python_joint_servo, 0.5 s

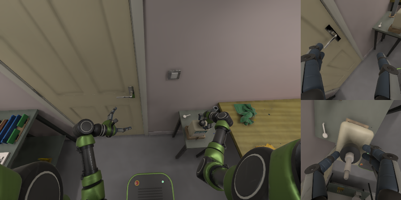R joints 36 7 78 42 -66 110, 503 -428 233, 7 4 -100, -91 -40 -8, 55, tips 0 -37 145, 12 36 147, -12 35 146. L joints 16 -16 126 49 -107 13, 457 157 443, 73 -41 -54, -66 -62 -43, 126, tips 0 75 145, 12 -74 147, -12 -74 147. Torso joints 823. Base. Camera 104 -4 1138, 57 -2 -82, -4 -100 0
right.servo_j([0.620, 0.119, 1.367, 0.729, -1.145, 1.915])
right.gripper.move(0.055)
right.move_thumb(0.000, -0.037, 0.145)
right.move_index(0.012, 0.036, 0.147)
right.move_middle(-0.012, 0.035, 0.146)
left.servo_j([0.274, -0.276, 2.193, 0.855, -1.867, 0.230])
left.gripper.move(0.126)
left.move_thumb(0.000, 0.075, 0.145)
left.move_index(0.012, -0.074, 0.147)
left.move_middle(-0.012, -0.074, 0.147)
torso.move(0.823)
base.move(0.000, 0.000, 0.000)

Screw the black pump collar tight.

right.servo_j([0.604, 0.458, 0.881, 0.616, -1.848, 0.914])
right.gripper.move(0.056)
right.move_thumb(0.000, -0.038, 0.145)
right.move_middle(-0.012, 0.036, 0.146)
